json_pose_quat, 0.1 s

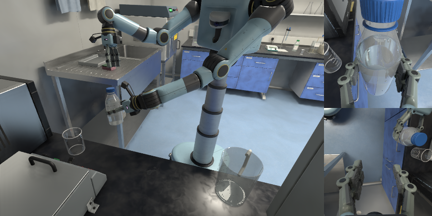R 629 -143 287, 5 27 -96, 64 73 23, 60. L 690 10 124, 56 -70 -45, -81 -58 -9, 64. Camera 845 735 557, -44 -74 -51, -87 49 4
{"right": {"position": [0.629, -0.143, 0.287], "rotation": [0.024, -0.340, -0.930, -0.135], "gripper": 0.060}, "left": {"position": [0.690, 0.010, 0.124], "rotation": [0.203, 0.747, -0.409, 0.483], "gripper": 0.064}}

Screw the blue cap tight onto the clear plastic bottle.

{"right": {"position": [0.638, -0.111, 0.294], "rotation": [0.014, -0.191, -0.973, -0.132]}, "left": {"position": [0.666, -0.026, 0.133], "rotation": [0.238, 0.719, -0.478, 0.446], "gripper": 0.054}}
